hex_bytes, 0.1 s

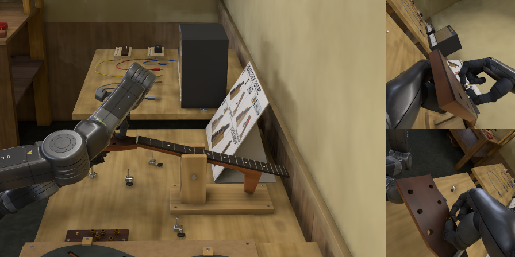R -203 672 1515, 0 100 0, -59 0 81, 3, tips 17 34 107, 18 60 108, 6 43 74, -10 40 66, -21 39 60. L -215 693 1513, 96 -26 10, 11 1 -99, 5, tips 16 -33 124, 16 -60 125, 7 -45 62, -10 -43 56, -22 -42 51. Base. Camera 865, 1 39 92, 100 -2 0

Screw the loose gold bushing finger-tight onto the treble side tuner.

8018078067F48026BAFFF80D7F97EE80C7E97F7800800800800800800800800800800800800800800800FFF800800800800800800800800800800800800800800800800800800
